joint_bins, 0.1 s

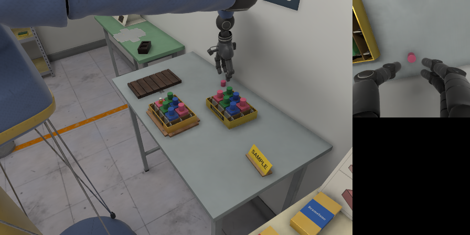R joints 80 18 -104 61 -66 -4 76, 947 -108 72, 9 2 -100, 51 86 6, 47, tips 0 -36 177, 15 34 178, -15 34 178. Torso joints 880. Base. Camera 39 -762 748, 50 58 -65, 71 -70 -8

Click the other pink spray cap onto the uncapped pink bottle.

126 127 128 126 130 127 127 63 128 128 128 128 128 128 128 128 128 128 128 128 128
